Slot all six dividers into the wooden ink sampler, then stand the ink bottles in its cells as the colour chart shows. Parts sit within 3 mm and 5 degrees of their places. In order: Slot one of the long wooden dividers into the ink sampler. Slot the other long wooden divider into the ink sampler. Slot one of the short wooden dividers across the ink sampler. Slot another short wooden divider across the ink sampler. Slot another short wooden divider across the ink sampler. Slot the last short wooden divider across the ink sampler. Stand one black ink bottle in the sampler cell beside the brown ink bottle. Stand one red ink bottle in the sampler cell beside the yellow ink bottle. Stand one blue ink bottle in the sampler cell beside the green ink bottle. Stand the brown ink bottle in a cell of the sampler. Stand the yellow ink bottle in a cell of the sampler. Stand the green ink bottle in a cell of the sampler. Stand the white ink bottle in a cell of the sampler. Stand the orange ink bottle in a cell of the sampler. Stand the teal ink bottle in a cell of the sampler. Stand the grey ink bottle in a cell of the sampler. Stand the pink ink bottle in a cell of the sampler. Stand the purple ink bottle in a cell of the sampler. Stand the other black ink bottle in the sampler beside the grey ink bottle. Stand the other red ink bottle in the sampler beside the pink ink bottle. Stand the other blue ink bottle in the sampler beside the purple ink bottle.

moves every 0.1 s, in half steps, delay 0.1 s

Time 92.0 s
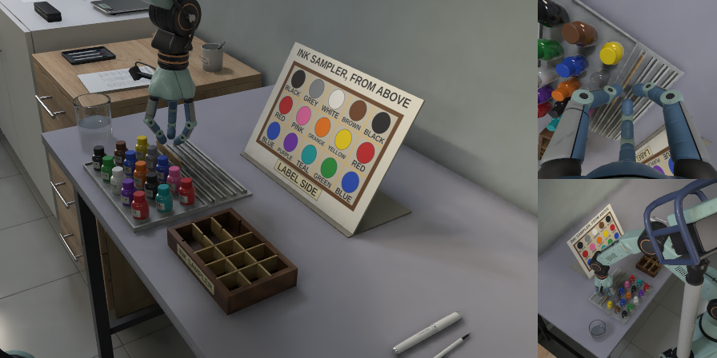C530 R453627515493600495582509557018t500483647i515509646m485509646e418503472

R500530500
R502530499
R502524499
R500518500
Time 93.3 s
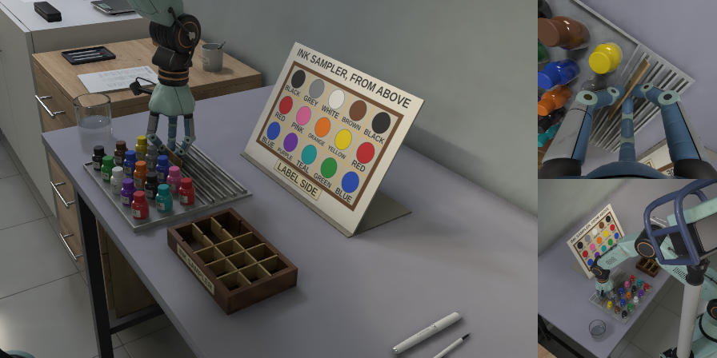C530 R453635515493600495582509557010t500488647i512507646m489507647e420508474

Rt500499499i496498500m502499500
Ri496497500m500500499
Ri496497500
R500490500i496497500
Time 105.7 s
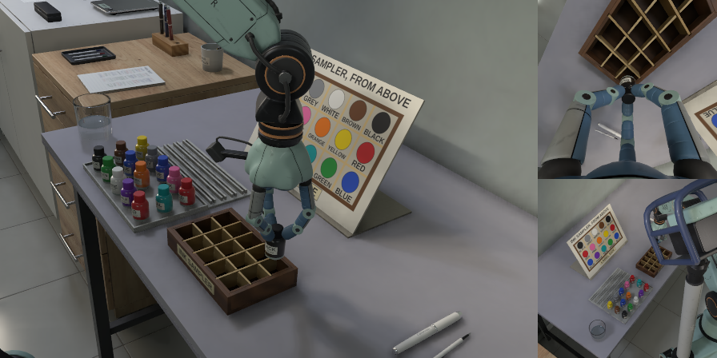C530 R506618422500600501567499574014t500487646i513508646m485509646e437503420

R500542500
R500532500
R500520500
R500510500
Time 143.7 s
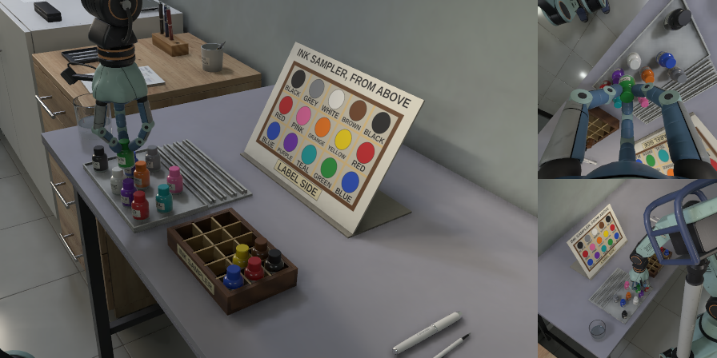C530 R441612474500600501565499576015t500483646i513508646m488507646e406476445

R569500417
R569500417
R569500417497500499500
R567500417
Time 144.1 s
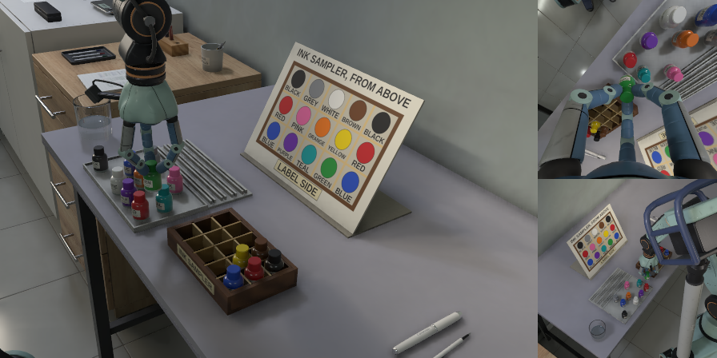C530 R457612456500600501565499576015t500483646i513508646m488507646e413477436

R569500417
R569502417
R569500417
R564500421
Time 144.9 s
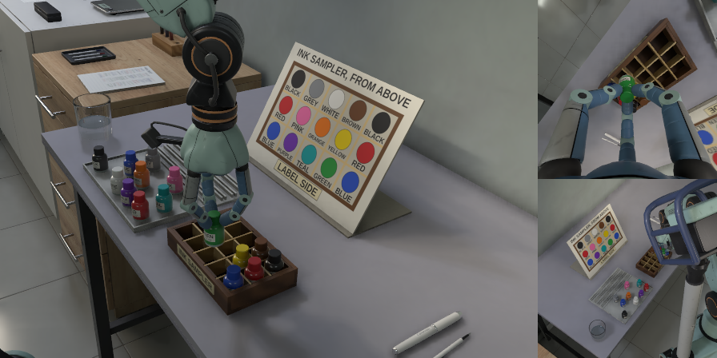C530 R485613422500600501565500576015t500483646i513508646m488507646e426487421

R504504494
hold
Rt500512494i486490491m513492492
hold
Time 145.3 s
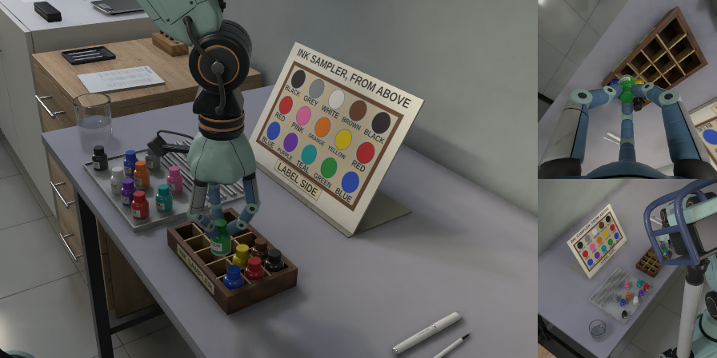C530 R487614420500600500565500576015t500483646i513508646m488507646e427489420

hold
hold
R501520502
R499540503
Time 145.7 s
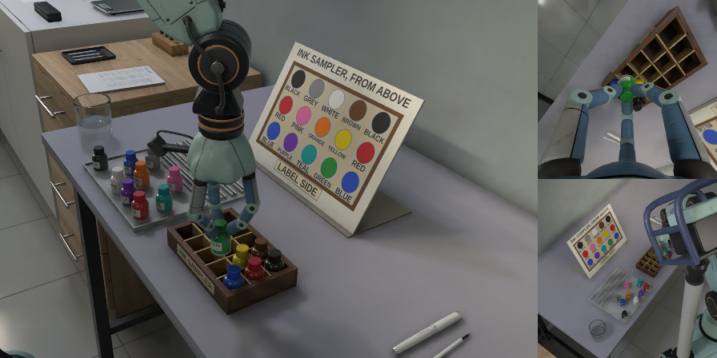C530 R487615420500600500565500576015t500483646i513507646m488507646e427489420

R501548502
R501548502
R500542500
R500534500
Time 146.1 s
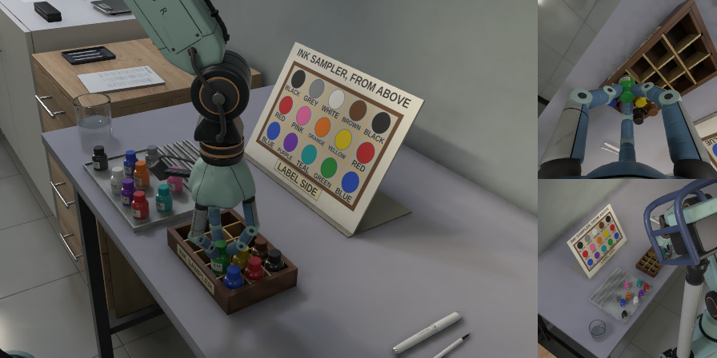C530 R487625420500600500565500576015t500483646i513507646m488507646e432494420

R500520500
R500510500
R500504500
hold
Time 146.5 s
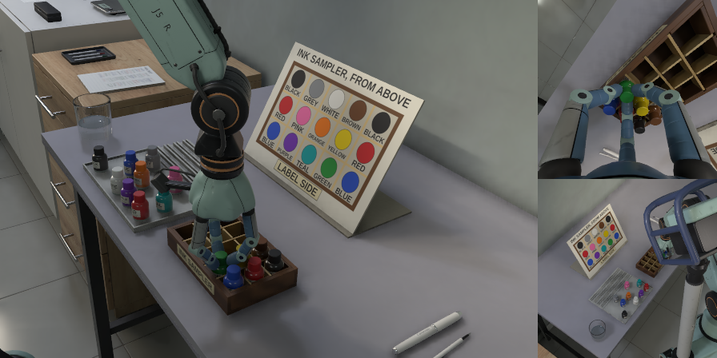C530 R487629420500600500565500576015t500483646i513507646m488507646e434498420

hold
R500502500t500506497i493495496m507496496
R500504500t500499500i499500500m501500500
R500502500t500498500i502501500m498501500
R498496501t500496500i504502500m497502500
R498482501t500493500i507504500m492504500
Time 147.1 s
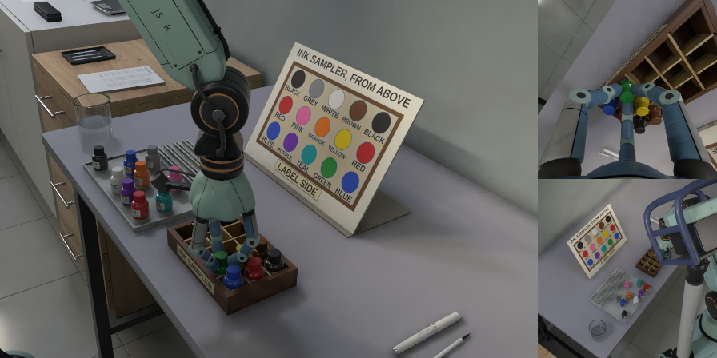C530 R487629420500600500565500576018t500482646i514508646m486508646e434498420

R497466503t500493500i507504500m492505500
R485462516t500496501m495503501
R470466535
R451480559
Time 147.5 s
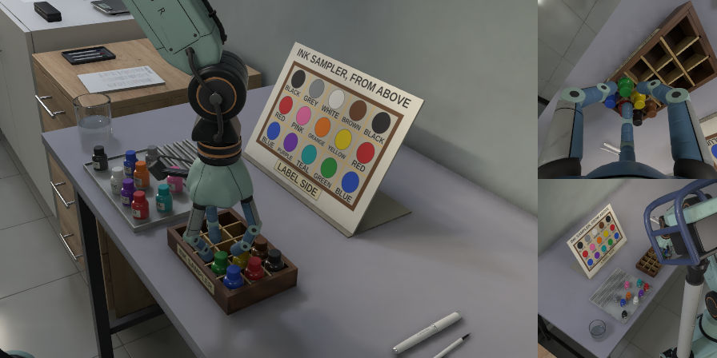C530 R485623422500600500565500576034t500474646i521512646m479512646e431493421

R435492578
R431498583
R428500587
R429500584
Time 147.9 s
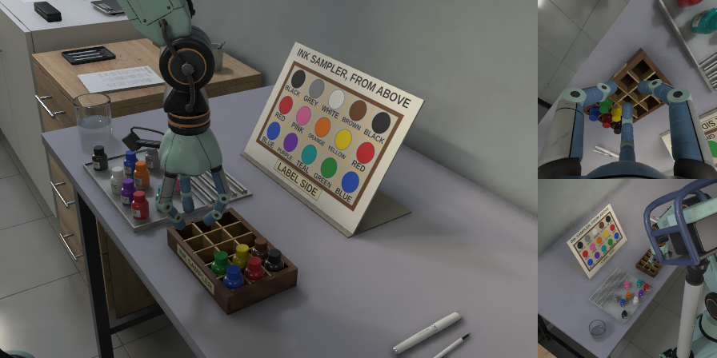C530 R472620437501600500565500576035t500474647i522512646m478512647e424486429

R429500584
R429500584
R427500585
R429500584
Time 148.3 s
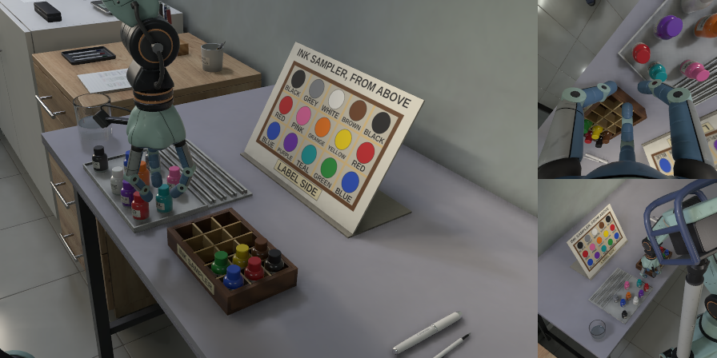C530 R456620456501600499565500576035t500474647i522512646m478512647e418482438

R431500583
R432502581
R437506572
R455510551
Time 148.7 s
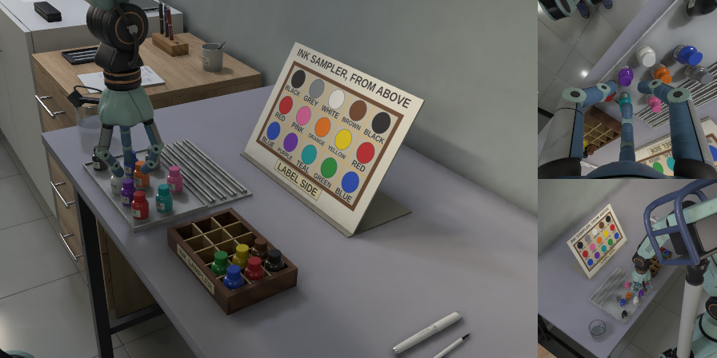C530 R441620474501600499565500576035t500474647i522512646m478512647e411480449

R475512531
R490510514
R497504503
hold
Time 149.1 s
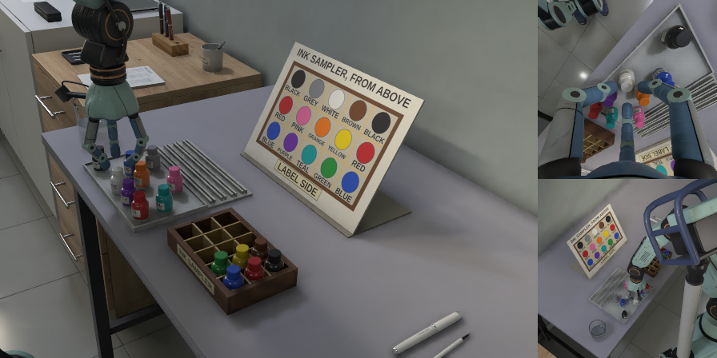C530 R434623482500600500565500576035t500474647i522512646m478512647e409482454

hold
hold
R500512500t500505500i497498501m505497500
R497524499
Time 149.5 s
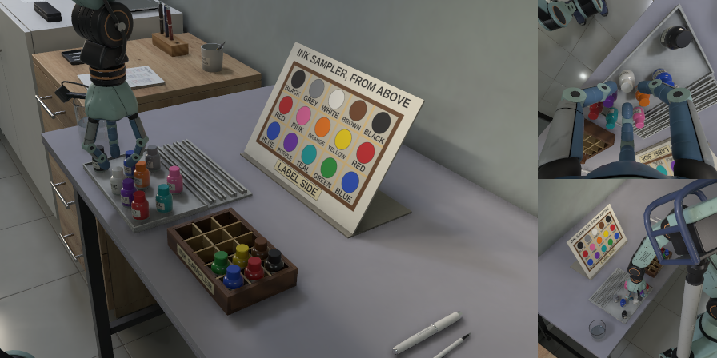C530 R434623482500600500565500576035t500474647i522512646m478512647e409481454

R497526499t500505500i496498501m505497500
R500524500t500505500i495497500m505497500
R500518500t500505500i494497500m505497500
R500510500t500505500i494497500m505497500
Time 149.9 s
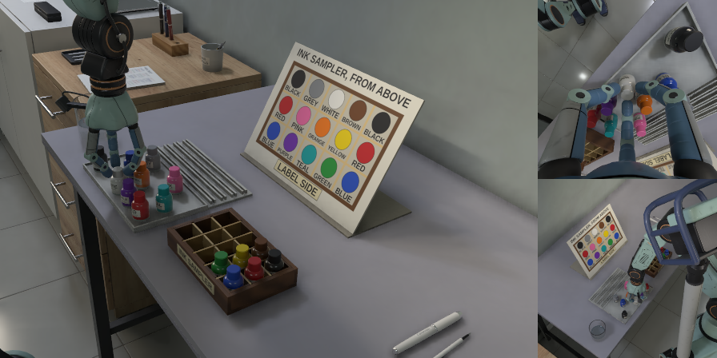C530 R433628482500600500565500576023t500481647i518510647m484509647e412485456

Rt500501499i494497499m501500499
Rt500503499i496498498m505497498
Rt500508496i490494494m511494494
R500498500t500510496i488493493m514492493
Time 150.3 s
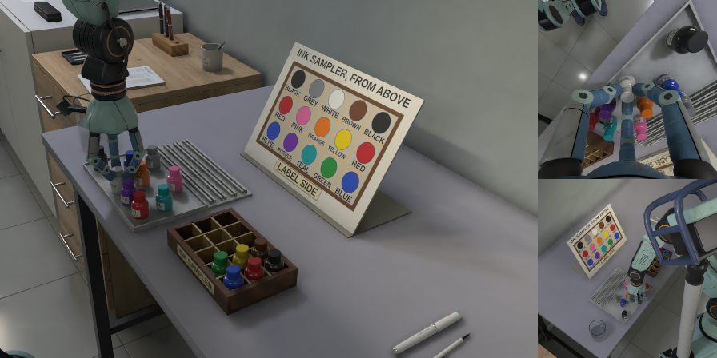C530 R433629482500600500565500576017t500483647i514508647m486508647e413486457

R500490500
R500478500
R500458500
R505440496
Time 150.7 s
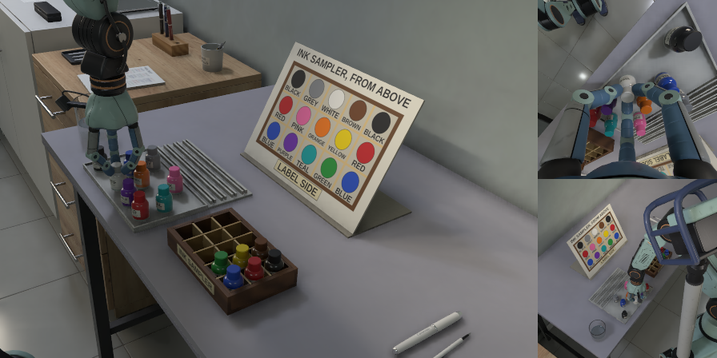C530 R433626482500600500565500576015t500484646i514508647m487507647e412484456

R520438484
R541444472
R563464457
R578488445
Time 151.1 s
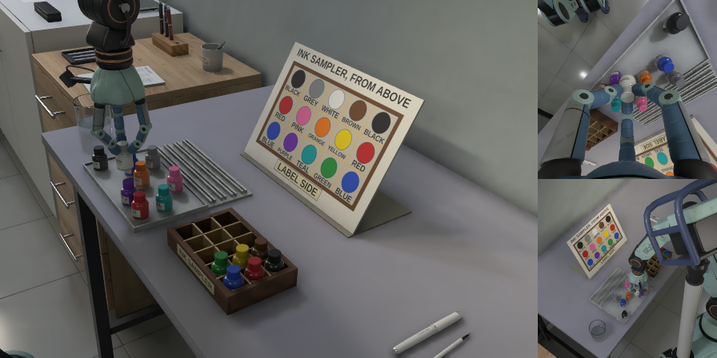C530 R440613477500600500565500576015t500484646i514508647m487507647e406477448

R586498438
R584500439t500511495i486492492m514492492
R587500440t500512494i485491491m515492491
R587500440t500513494i483490490m517491490
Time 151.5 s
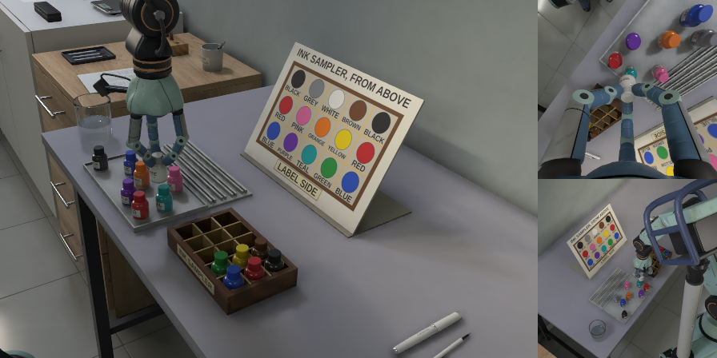C530 R458612464500600500565500576015t500484646i514508647m487507647e413479441

R584500439t500511495i486492492m515492492
R584500439499502498500t500512494i484491491m516491491
R585500441t500509496i488493494m512493494
R585500441t500510495i487492492m514492492
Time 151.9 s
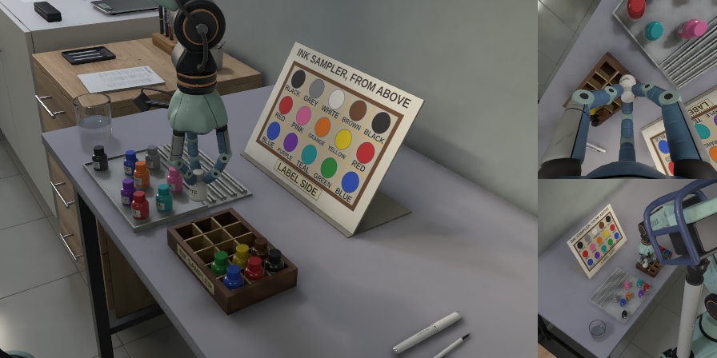C530 R477612451500600501565500576015t500484646i514508647m487507647e421484435

R579502443i488493493m513493493
R570504448t500509496m512493493
R549508465
R529508481
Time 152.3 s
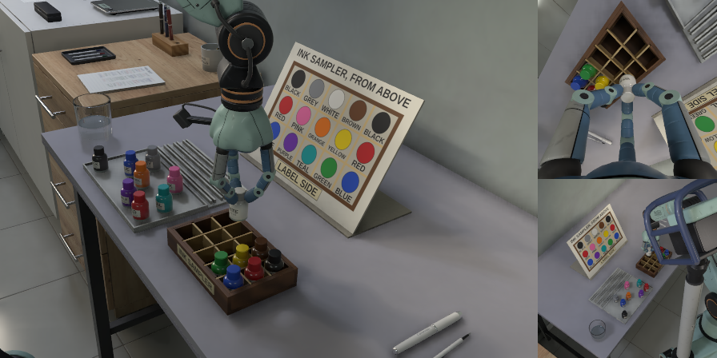C530 R494613439500600501565500576015t500484646i514508647m487507647e429492429

R514506491
R503506497499500498500i488493494
hold
hold
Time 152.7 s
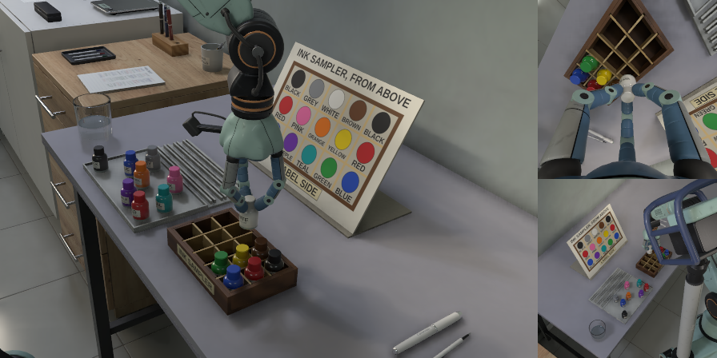C530 R496615437500600500565500576015t500484646i514508647m487507647e431495428

hold
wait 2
R502514499500498500500
R502532499498498501500
R502544499
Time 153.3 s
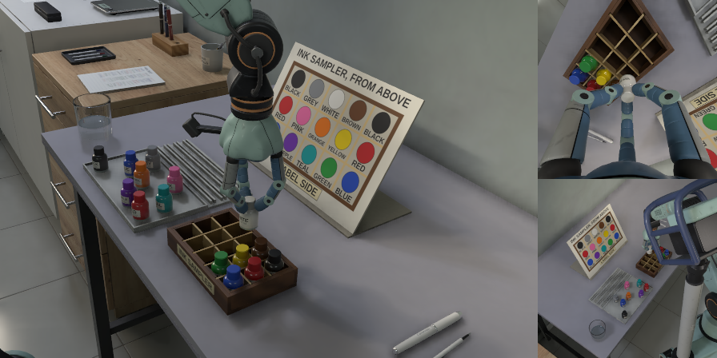C530 R496616437501600500565499576015t500484646i514508647m487507647e432495428

R500548500
R500542500
R500534500
R500522500
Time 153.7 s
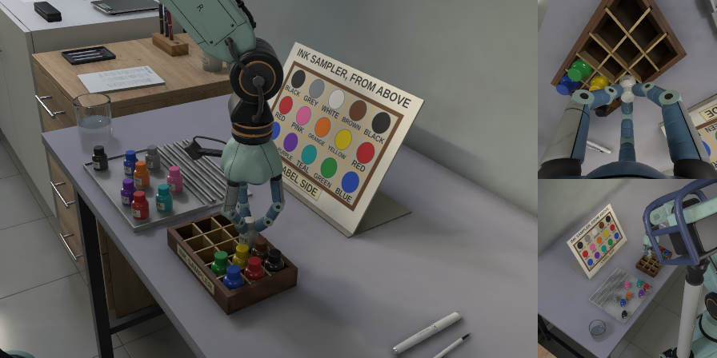C530 R497625437500600499565500576015t500484646i514508647m487507647e436501429

R500510500
hold
hold
R500500500
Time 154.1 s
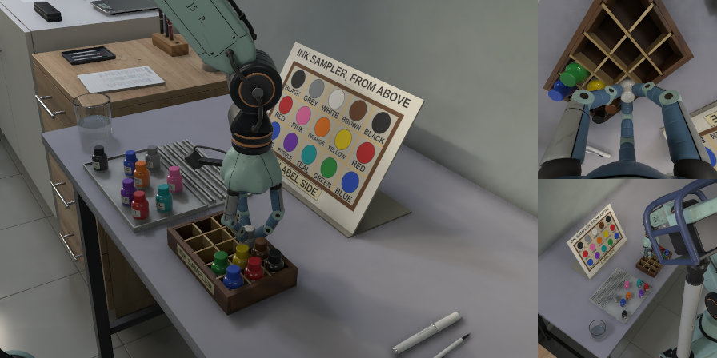C530 R497629437500600499565500576015t500484646i514508647m487507647e437503429

hold
Rt500507497i491494495m509495495
R500502500t500502499i497498499m503498499
Rt500499500i501501500m499500500
R500500500t500497500i503502500m497502500
R500494500t500495500i504503500m496502500
R500480500t500490499i507504499m491506499
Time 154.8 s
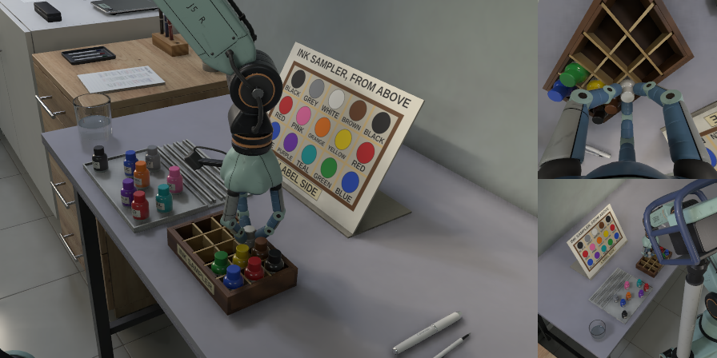C530 R497629437500600499565500576020t500482647i516509647m485508647e437503429

R497466503t500493500i505503500m493504500
R484464514t500497500m496503500
R468470529
R452482548
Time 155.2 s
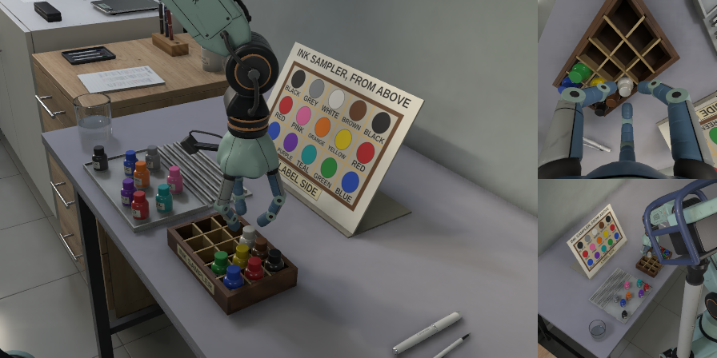C530 R494622440501600499565500576035t500474646i522512647m478512647e434499429

R436492564
R428498570501500502500
R424500571
R426500572
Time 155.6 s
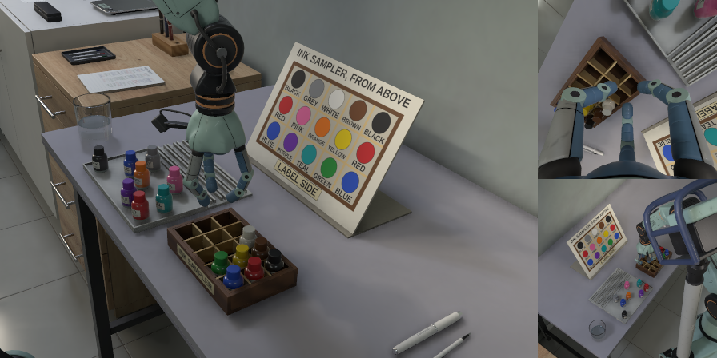C530 R480620453501600499565500576034t500475646i522513647m478513647e428492436

R426500572
R426500570
R426500570
R428500571
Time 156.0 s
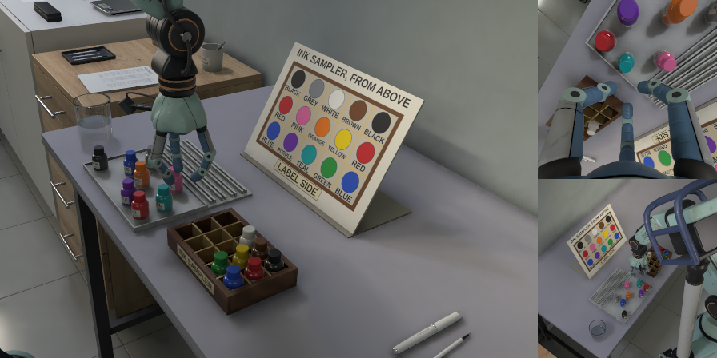C530 R464620469501600499565500576034t500475646i522513647m478513647e421487444

R426502572
R433502566
R439504559503500501500
R458508541
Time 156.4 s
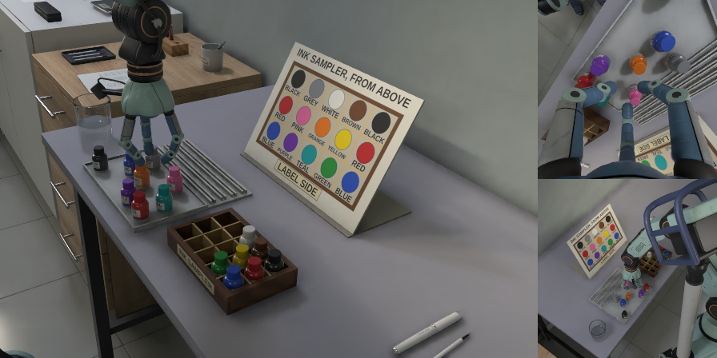C530 R448621484500600499565500576034t500475646i522513647m478513647e414485452

R474512522
R489510510
hold
hold
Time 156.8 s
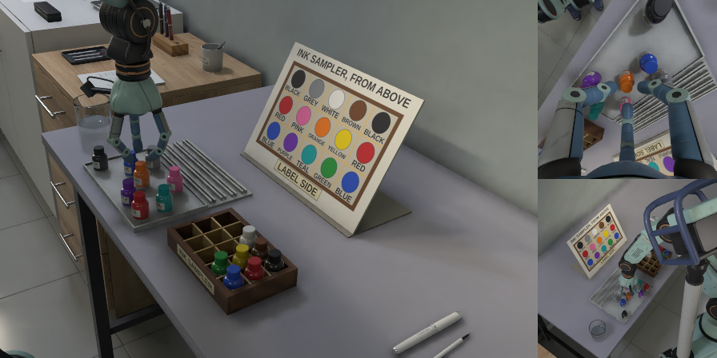C530 R443623489500600500565500576034t500475646i522513647m478513647e413485456

hold
hold
R500512500t500505500i495497500m505497500
R499522498
R499528498t500505500i495497500m505497500
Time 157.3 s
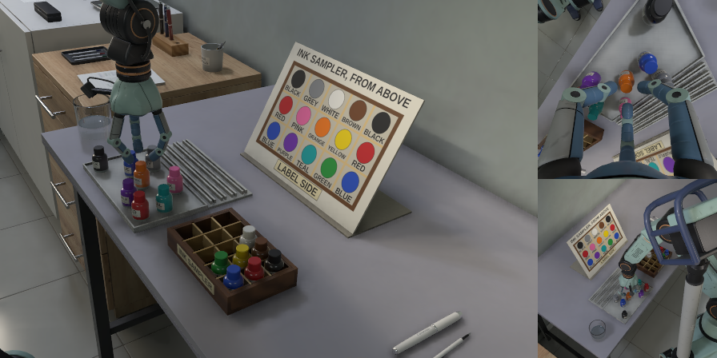C530 R443624489500600500565500576033t500476646i521512647m479512647e413486457

R500526500t500505500i495497500m505497500
R500518500t500505500i495497500m505497500
R500508500t500505500i495497500m505497500
R500504500t500499500m501499500
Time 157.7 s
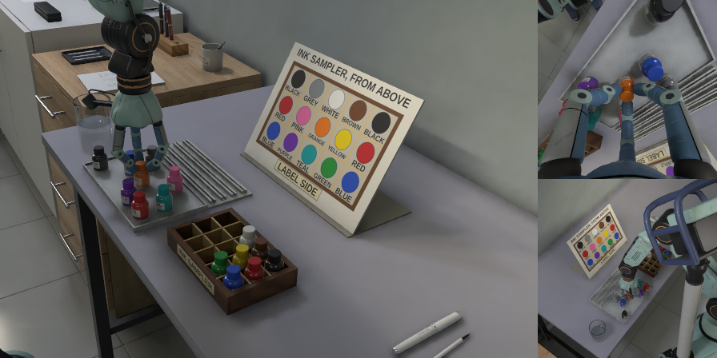C530 R443629488500600500565500576019t500482647i515508647m485509647e416489459

Rt500504498i493496496m507496496
Rt500510495i487493492m513492492
R500500500t500514493i483491489m517490489
R500490500t500510496i489494494m511494494
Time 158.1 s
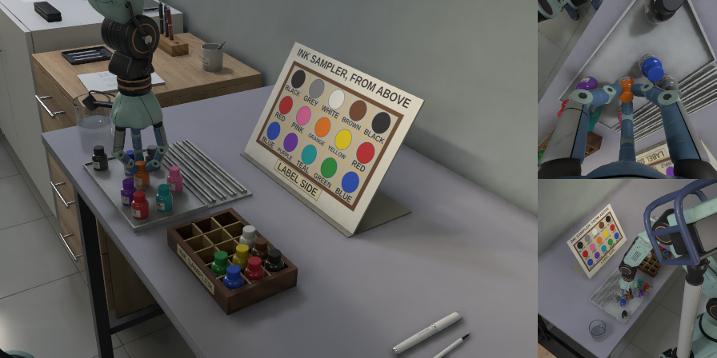C530 R443629488500600500565500576016t500483646i513507647m486508647e416490459

R500480500t500509496
R500462500
R501446497m511493494
R512438485
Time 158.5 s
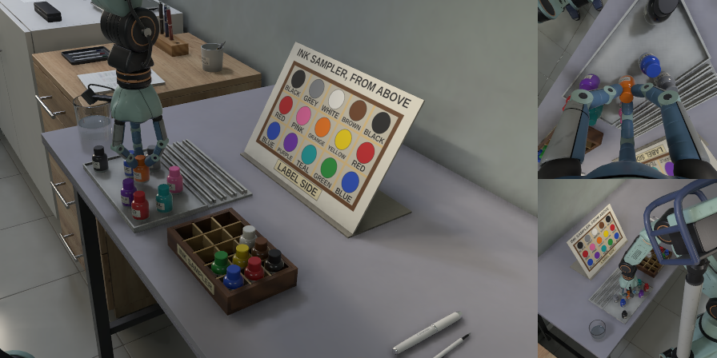C530 R443625488500600500565500576015t500483646i513507646m486508646e414486457

R525440469
R541460449
R556482432
R563494423
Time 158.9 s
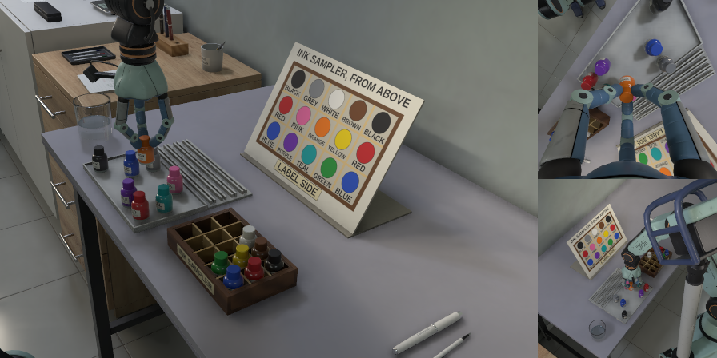C530 R448613482500600501565499576015t500483646i513507646m486508646e410479449

R565498422
R564500421t500510496i489493494m512493494
R564500421t500511495i488492493m513492493
R563500421t500510496i490493494m512493494
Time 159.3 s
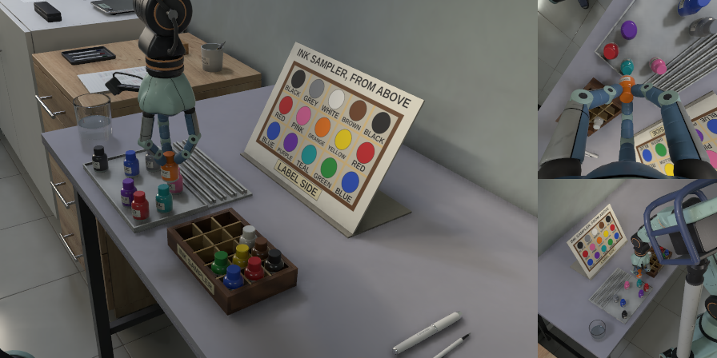C530 R462612465500600501565500576015t500483646i513507646m486508646e415481440

R563500421t500511495i488492493m514491492
R564500421t500512494i486491492m515490491
R564500421t500511495i488492493m513491493
R558502427t500510495i490493494m512492493
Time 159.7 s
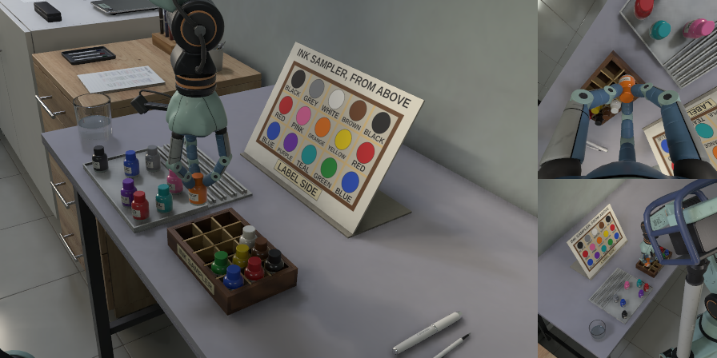C530 R477612447499600501565500576015t500483646i513507646m487507646e421484432

R553504436t500509496m511493494
R536506454
R521508475
R508506488
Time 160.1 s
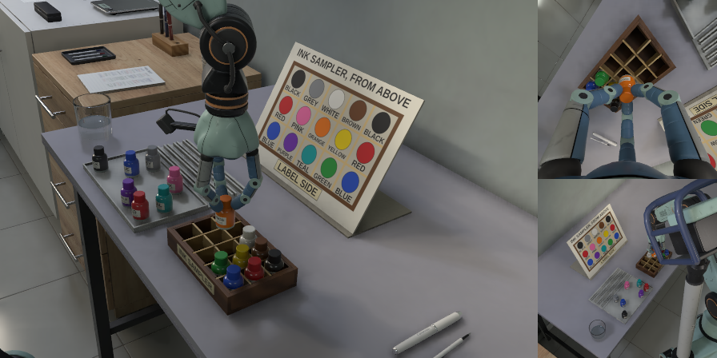C530 R488613434499600501565500576015t500483646i513507646m486507647e427489426

R503504497
hold
hold
R500500500
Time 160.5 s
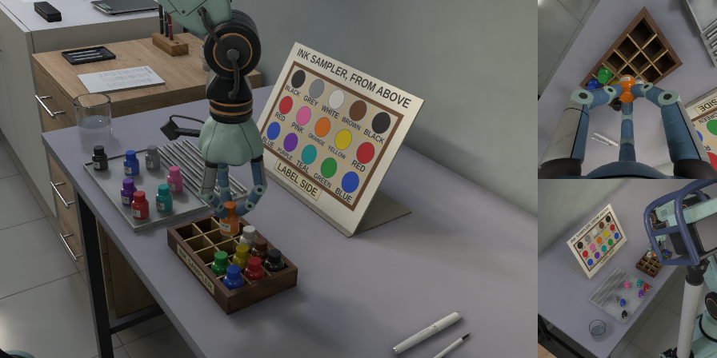C530 R489614432500600500565500576015t500483646i513507646m486508647e428490425

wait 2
R501518502498498501500
R499536503
R501548502
R500550500
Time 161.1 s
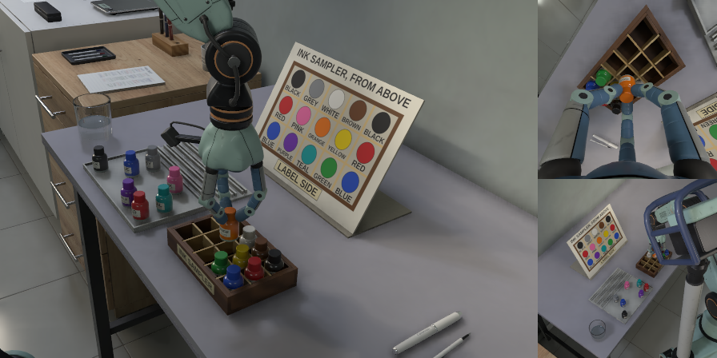C530 R489618432500600500564501577015t500483646i513507646m486508647e430492426

R500544500
R500532500t500510495m511492493
R500520500i491493495m510492494
R500510500
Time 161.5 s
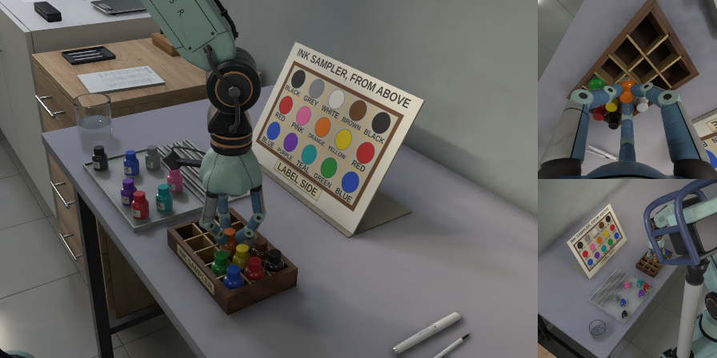C530 R489627432499600499564501577015t500483646i513507646m486507646e434498426

R500504500
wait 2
R500502500t500505498i495497497m505496497
Rt500500501i499500500m501500500
R500500500t500498500i502501500m498501500
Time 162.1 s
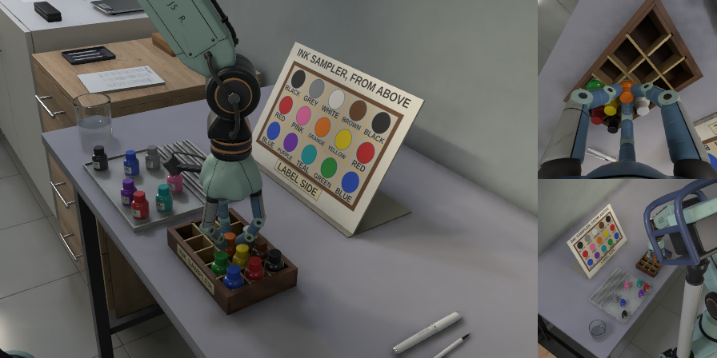C530 R489629433500600499564501577016t500483646i513507646m486507646e435499426

R500496500t500496500i504502500m496502500
R500482500t500492499i509505499m492504499
R498466501t500492500i508505500m493504500
R488464513t500496500i505503500
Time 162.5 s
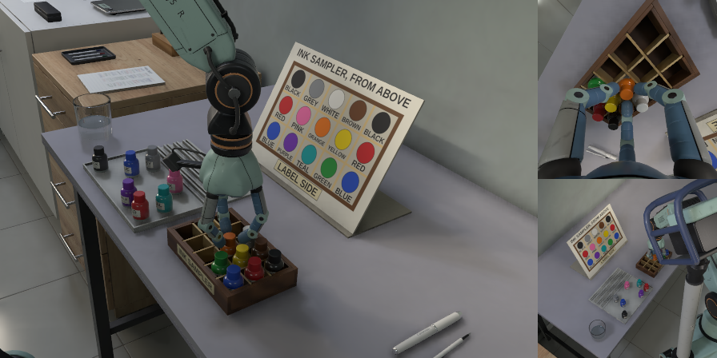C530 R489626433500600499564501577029t500477646i519510646m481510646e434498426

R474470529m498502500
R456482548m500501500
R443492564
R438498570
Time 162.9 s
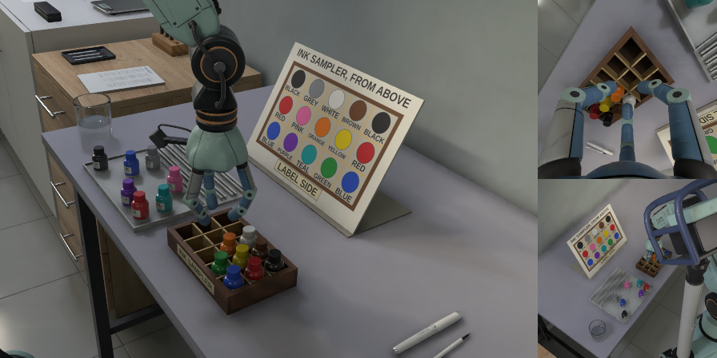C530 R482621440500600499564501577035t500474647i522512646m478513646e429492429

R435498573
R435500573502502499500
R437500570
R440504567
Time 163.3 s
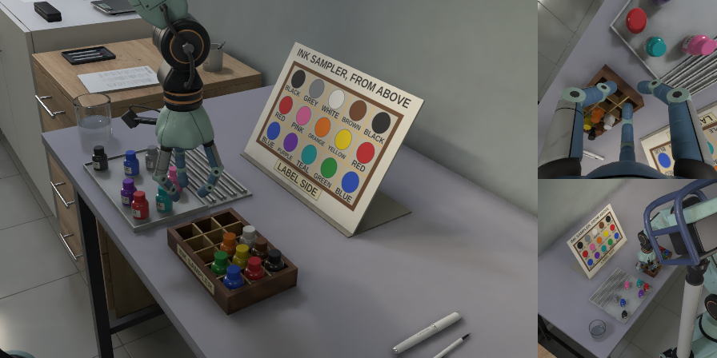C530 R468620456501600500565500576035t500474647i522512646m478513646e423487437

R446506561
R464510541
R480512522
R490508508
